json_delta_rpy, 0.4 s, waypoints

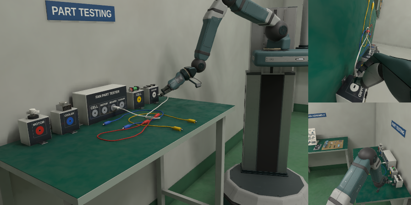R 336 -568 853, -22 -77 -61, 97 -25 -3, 2, tips 15 35 125, 17 59 126, 7 45 62. Base. Camera 1696 -250 1148, -94 -25 -24, -25 97 -3

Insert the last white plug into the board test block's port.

{"arm": {"position": {"x": -6.1, "y": -12.6, "z": -0.5}, "rotation": {"roll": -0.3, "pitch": -7.7, "yaw": -4.9}, "grip": 0.00, "thumb": {"thumb_x": 3.2, "thumb_y": 13.0, "thumb_z": -4.0}, "index": {"index_x": 1.6, "index_y": -12.8, "index_z": -4.2}, "middle": {"middle_x": -0.1, "middle_y": 0.0, "middle_z": 0.6}}}
